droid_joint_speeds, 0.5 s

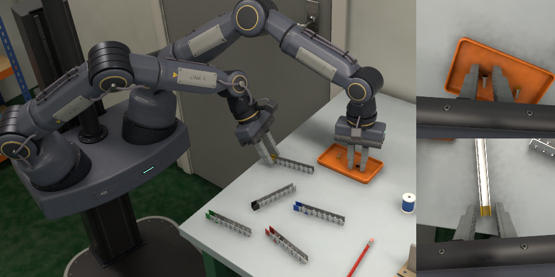R joints -52 72 16 68 -57 50 70, 410 312 19, 40 18 -90, 40 -92 0, 26. L joints 26 49 6 55 -20 70 -77, 583 444 21, 4 -8 -100, -87 -49 1, 19. Torso joints 478. Camera 1279 -368 945, -69 40 -61, 57 81 -12

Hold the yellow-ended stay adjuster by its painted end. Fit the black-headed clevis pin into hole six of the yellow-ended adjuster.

[0.00, 0.01, 0.00, -0.02, 0.00, 0.00, -0.01, 1.00, 0.00, 0.00, 0.00, 0.01, -0.01, -0.02, 0.00, 1.00, 0.000]
